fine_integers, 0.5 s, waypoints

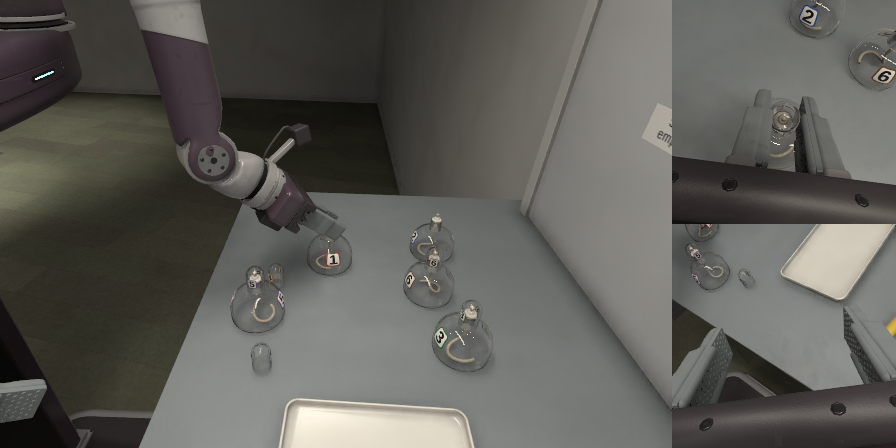R 331 -309 158, 59 57 -57, 65 -76 -8, 94. L 507 101 77, 71 30 -64, 39 -92 -1, 23. Camera 512 -432 423, 0 84 -54, 100 2 3
33097,-30888,15786,-23510,-8119,-11801,9400,50672,10092,7737,-26427,-5251,-12341,2295

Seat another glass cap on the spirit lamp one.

33091,-30906,15780,-23509,-8129,-11814,9400,50614,10044,7157,-26400,-5257,-12428,4995
